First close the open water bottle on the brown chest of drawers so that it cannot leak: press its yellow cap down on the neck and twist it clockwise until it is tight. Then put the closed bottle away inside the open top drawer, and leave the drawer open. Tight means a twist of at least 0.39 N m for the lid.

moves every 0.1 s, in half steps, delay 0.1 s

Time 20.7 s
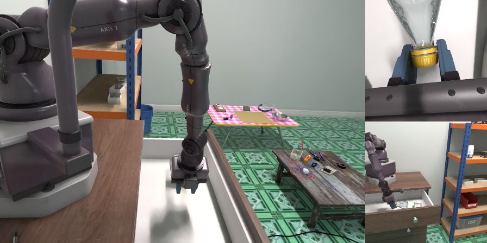C522 R509614394496594533599500512031e497495358

R501536492
R501526494498502500500
R501518496
R500510498
hold
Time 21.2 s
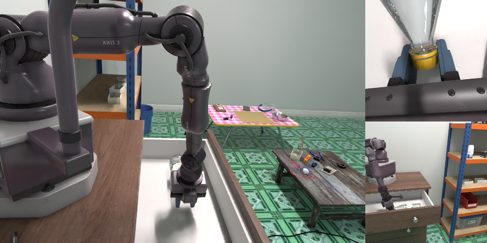C522 R509622392497595530599500512031e499504359

hold
hold
R500500500500500500520
hold
hold
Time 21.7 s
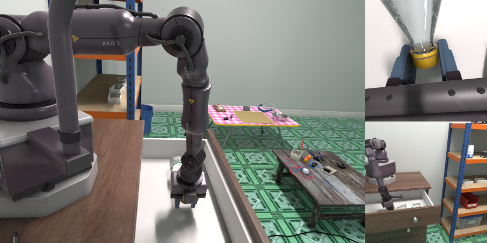C522 R509623392497595530599500512045e499504359

hold
R500488500
R500466500
R500440498500500500514
R500418498
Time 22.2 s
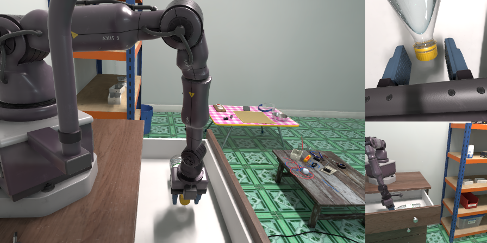C522 R509617392497595530599500512051e498501359

R500406500500500500538
R500402500
R500402500500500500508
R500404500e452414521
R500418500
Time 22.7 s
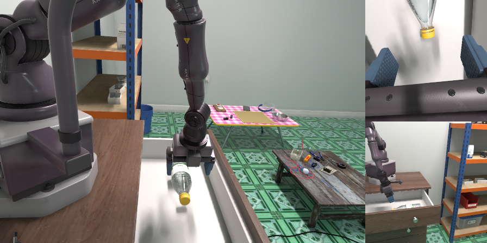C522 R509592391497595530599499511094e490477360

R500438500
R500462500
hold
R500498500
R500500500
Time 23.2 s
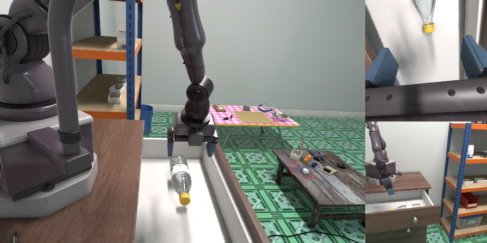C522 R509580391497595530599499511094e482465363

hold
hold
hold
hold
hold
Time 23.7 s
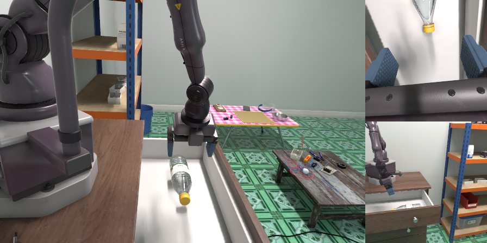C522 R509580391497595530599499512094e482465363

hold
hold
hold
hold
hold
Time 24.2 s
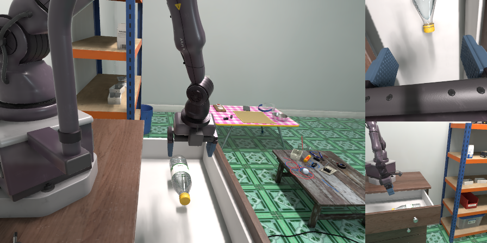C522 R509580391497595530599499512094e482465363

done
